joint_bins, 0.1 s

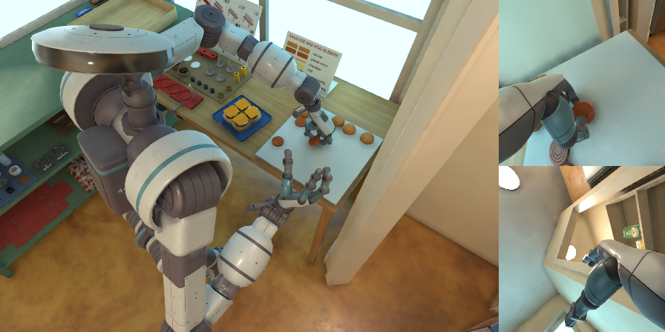R joints -19 18 -1 136 38 63 50, 326 -288 1249, 48 34 81, -7 -91 42, 119, tips 21 -14 152, 30 130 154, 6 130 154. L joints 94 22 -111 88 82 -41 3, 660 -70 863, -9 18 -98, -40 89 20, 7, tips 24 -39 133, 26 -78 136, 9 -54 93. Torso joints 547. Base. Camera -79 -601 1998, 32 45 -83, 77 -64 -5

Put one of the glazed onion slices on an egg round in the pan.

128 128 128 128 128 128 128 255 128 128 128 128 128 128 128 128 128 128 127 128 127 128 128 128 20 128 128 128 128 128 128 128 128 128 128 128 128 128
